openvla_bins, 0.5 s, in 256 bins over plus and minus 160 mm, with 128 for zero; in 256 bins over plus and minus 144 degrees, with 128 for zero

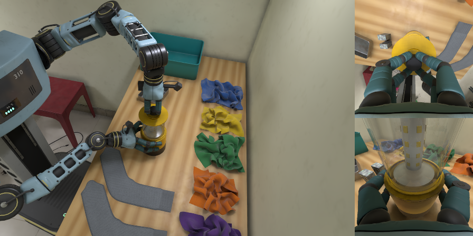R -101 70 953, 86 -6 51, 39 71 -58, 97, tips 19 -56 131, 19 58 131, -19 57 132, -19 -56 132. L -84 -31 838, -7 65 75, 0 76 -65, 5, tips 19 11 130, 19 -11 130, -19 -10 130, -19 10 130. Base. Camera 847, 8 -65 -75

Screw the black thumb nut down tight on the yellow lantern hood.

128 128 128 128 128 128 189 128 128 128 128 128 128 128 128 128 128 128 128 128 128 128 124 164 170 0 128 128 128 128 128 128 128 128 128 128 127 127 128 128 128
